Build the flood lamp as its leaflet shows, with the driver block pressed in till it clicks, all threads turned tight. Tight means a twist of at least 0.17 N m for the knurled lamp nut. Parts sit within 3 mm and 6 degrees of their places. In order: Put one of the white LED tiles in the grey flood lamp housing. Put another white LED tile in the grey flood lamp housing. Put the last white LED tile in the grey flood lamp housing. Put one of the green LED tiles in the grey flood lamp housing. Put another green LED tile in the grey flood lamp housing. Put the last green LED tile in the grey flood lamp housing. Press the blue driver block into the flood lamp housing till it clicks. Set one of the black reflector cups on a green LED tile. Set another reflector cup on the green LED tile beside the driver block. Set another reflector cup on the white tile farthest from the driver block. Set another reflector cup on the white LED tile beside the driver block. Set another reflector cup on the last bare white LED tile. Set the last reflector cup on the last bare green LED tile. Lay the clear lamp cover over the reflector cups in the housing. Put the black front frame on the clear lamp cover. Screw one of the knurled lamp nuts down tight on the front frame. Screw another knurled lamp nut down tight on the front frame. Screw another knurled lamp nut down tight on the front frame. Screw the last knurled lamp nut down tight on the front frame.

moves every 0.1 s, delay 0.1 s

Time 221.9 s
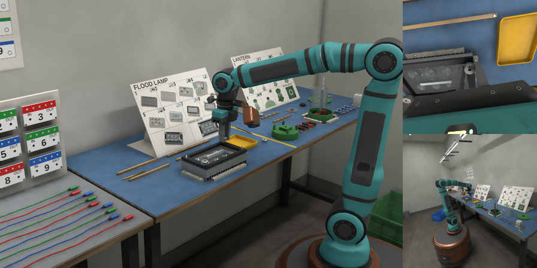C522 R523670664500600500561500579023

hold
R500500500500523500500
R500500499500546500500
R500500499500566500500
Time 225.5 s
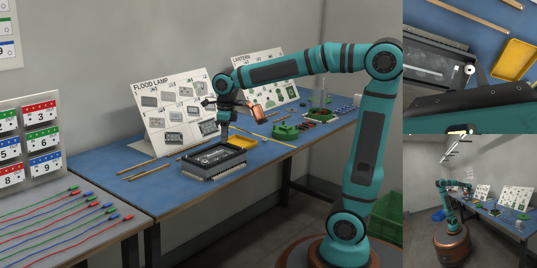C522 R523671665500600501521499598023

R500499500500478500511
R500498500500455500500
R499498501500435500500
R500498500500427500500
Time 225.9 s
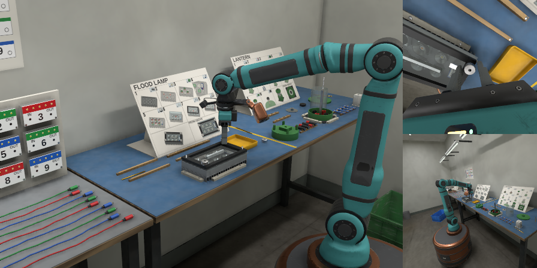C522 R523671665500600500497500600034

R500498500500424500500
R501499500500423500500
R501499500500423500500
R501499500501423500500
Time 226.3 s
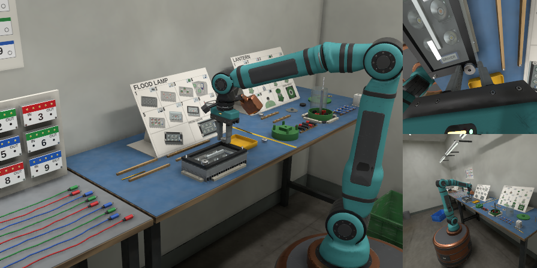C522 R523671665500600500426500567034

R501499499501424500500
R501499499501424500500
R501499499500424500500
R501499500500423500500
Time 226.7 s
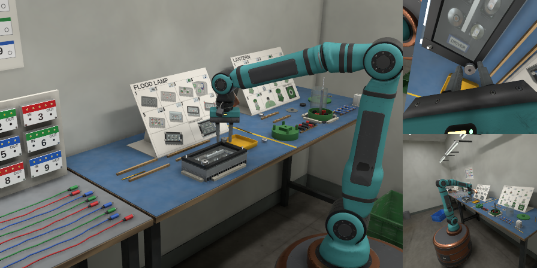C522 R523671665501600500400501492034

R501499500500423501500
R501499500500423501500
R501498500500424501500
R501498500500424500500
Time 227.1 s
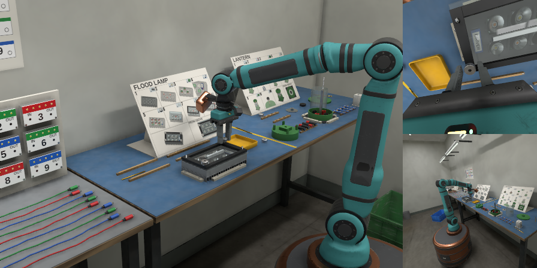C522 R523671665500600501438501422034

R501498500500424500500
R501499500500423500500
R501499500499423500500
R501499500499423500500
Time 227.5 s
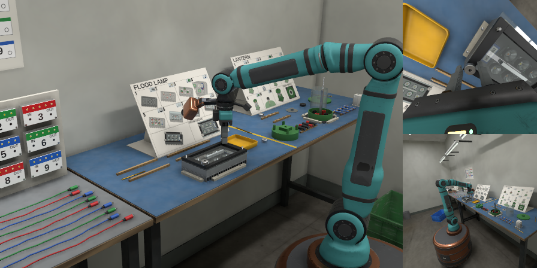C522 R523671665500600501514501401034

R501499500499423500500
R500499499500423500500
R501499499500424500500
R501499499500424499500
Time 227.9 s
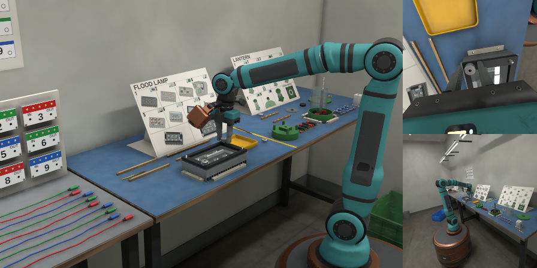C522 R523671665500600500582501443034

R501499500500424499500
R500499500500423499500
R500499500500423500500
R501499500500423500500
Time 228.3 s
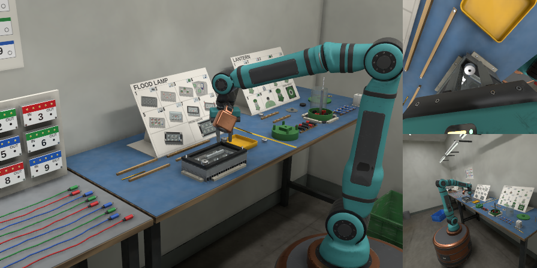C522 R523671665500600500598500521034

R501499500500434499500
R501499500500455499500
hold
hold
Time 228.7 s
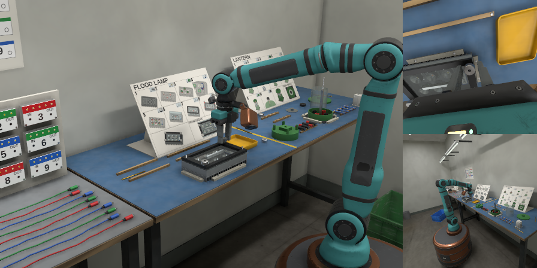C522 R523671665500600500564500577034

hold
hold
hold
R501499499500523500466
R501499499500545500500
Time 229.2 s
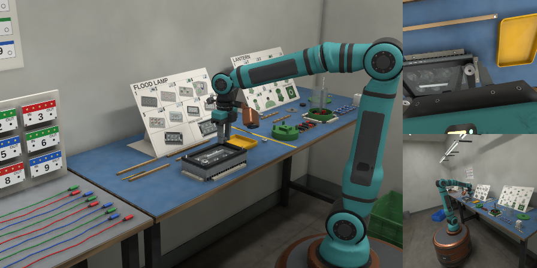C522 R523671665500600500561500579034

R501499499500565500500
R501499500500573501500
R501499500500576501500
R501499500500577501500
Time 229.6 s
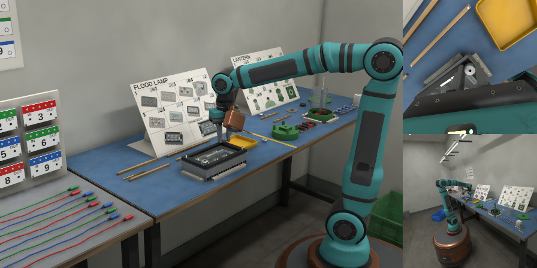C522 R523671665500600500596500527023

R501499500500577500500
R501499499500577500500
R501499499500577500500
R500499499501577500500
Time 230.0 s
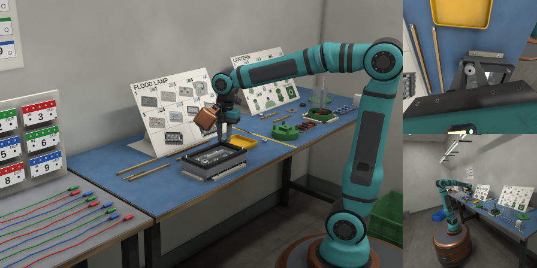C522 R523671665500600500585500448023

R500499500501577500500
R500499500501577500500
R500499500501576501500
R500499500501576501500
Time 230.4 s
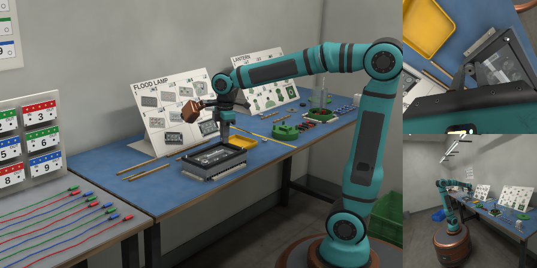C522 R523671665501600500520500402023

R500499500501576501500
R500499500501577501500
R500499500501577500500
R500499500501577500500
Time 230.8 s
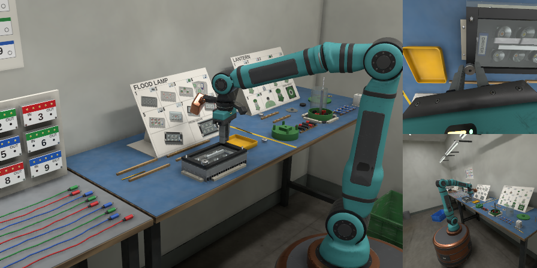C522 R523671665500600500442500418023

R500499500501577500500
R500499500501577500500
R501499501501577500500
R501499501500576500500
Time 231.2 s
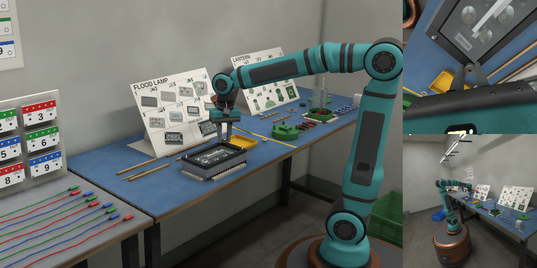C522 R523671665500600500401500487023

R501499501500576500500
R501499500500576500500
R501499500500577500500
R501499500500577500500
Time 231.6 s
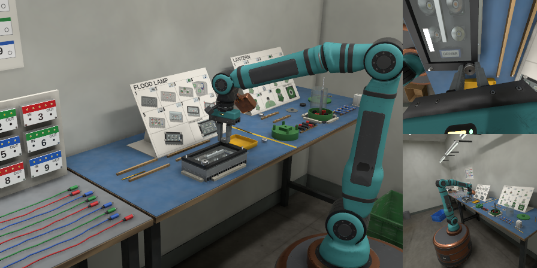C522 R523671665500600500422500563023

R501499500500577500500
R501499500500577500500
R501499500500566500500
R501499500500545500500
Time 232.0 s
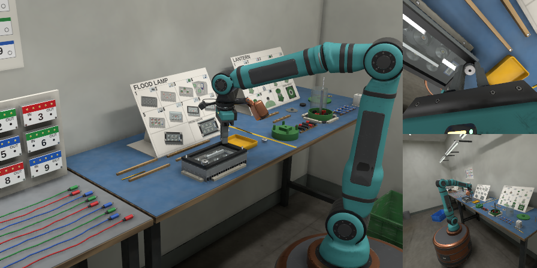C522 R523671665500600500493500600023

hold
hold
hold
hold
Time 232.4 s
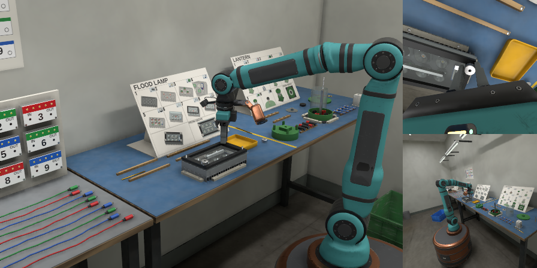C522 R523671665500600500522500598023

hold
R501499500500478500510
R501499500500455500500
R501499500500435500500
R501499500500426500500
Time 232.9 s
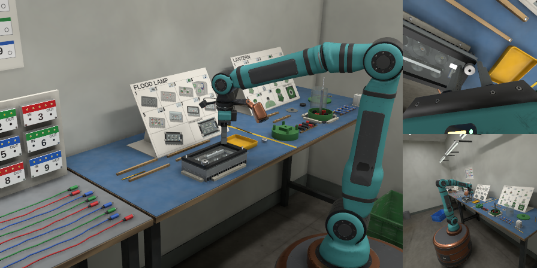C522 R523671665500600500497500600033

R501499500500424500500
R501499499500423500500
R501499499500423500500
R501498499501423500500
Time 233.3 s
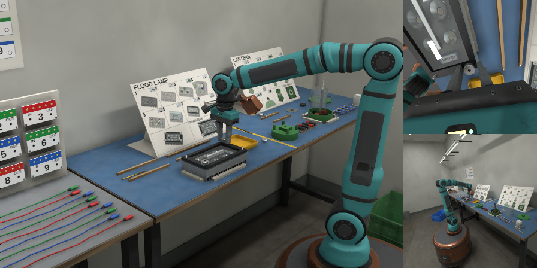C522 R523671665500600500426500567033

R501498500501424501500
R501499500500424501500
R501499500500424501500
R501499500500423500500
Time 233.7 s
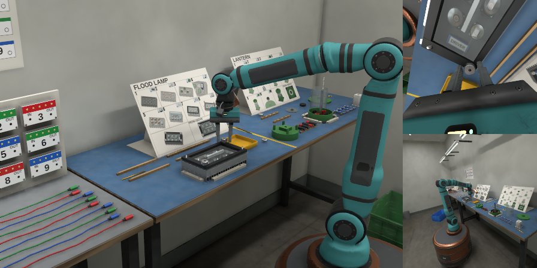C522 R523671665500600500400500492033

R501499500500423500500
R501499499500423500500
R501499499500423500500
R501499499500424501500
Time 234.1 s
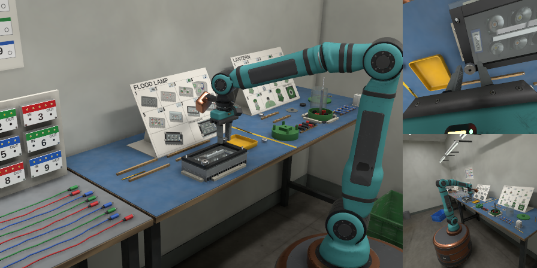C522 R523671665501600500430501428033

R501499500500424501500
R501499500500424501500
R501499500500423500500
R501498500500423500500
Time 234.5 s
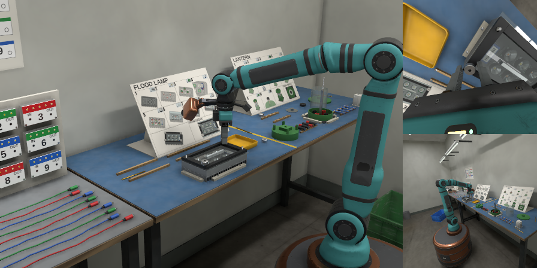C522 R523671665500600501514501401033

R501498500499423499500
R501499500499423499500
R501499500499424499500
R501499500500424500500
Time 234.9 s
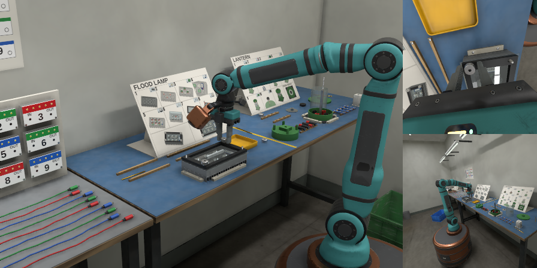C522 R523671665500600501582500443033

R501499500500424500500
R501499500500423500500
R500499500500423499500
R500499500500423499500
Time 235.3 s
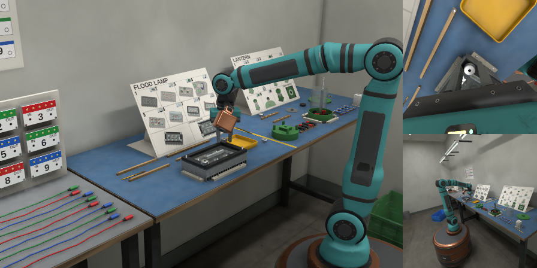C522 R523671665499600501598500521033

R500499499500434499500
R501499499500455500500
hold
hold
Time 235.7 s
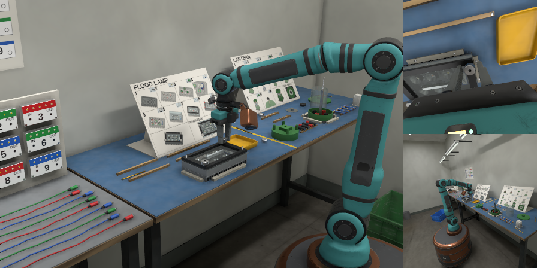C522 R523671665500600500564500577033

hold
hold
hold
R501499500500523500467
R501499500500545500500
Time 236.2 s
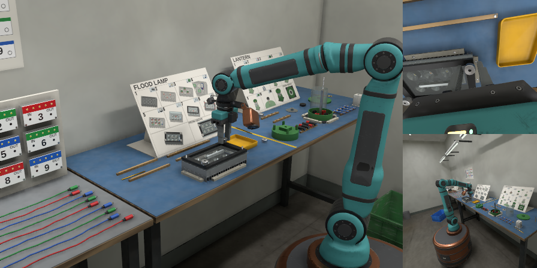C522 R523671665500600500561500579033

R501499500500565500500
R501499500500573500500
R501499500500576500500
R501499500500577500500
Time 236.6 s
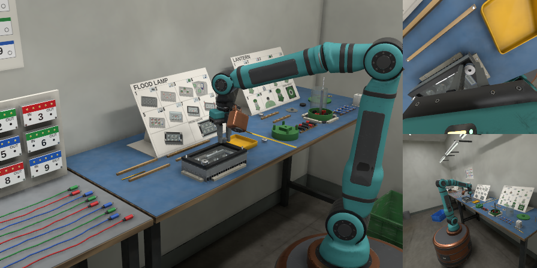C522 R523671665500600500593500536023

R501499500500577501500
R501499500500577501500
R501499500500577501500
R501499500500577501500
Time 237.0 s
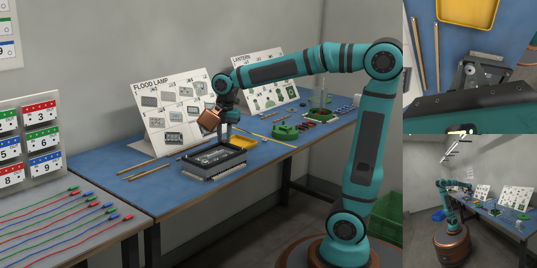C522 R523671665500600500590500457023

R501499500500577500500
R501499500501576500500
R501499500501576500500
R501499500501576500500
